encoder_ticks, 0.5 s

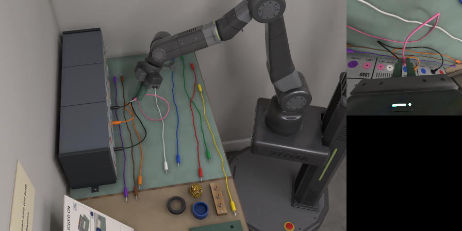R joints -16 30 82 21 44 -41, 615 149 81, 35 35 -87, -71 71 0, 10. Torso joints 358. Base. Camera 263 1071 1130, 15 -63 -77, -97 -22 -1
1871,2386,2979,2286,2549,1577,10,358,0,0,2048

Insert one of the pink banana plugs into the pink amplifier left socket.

1887,2468,2926,2139,2465,1880,0,358,0,0,2048
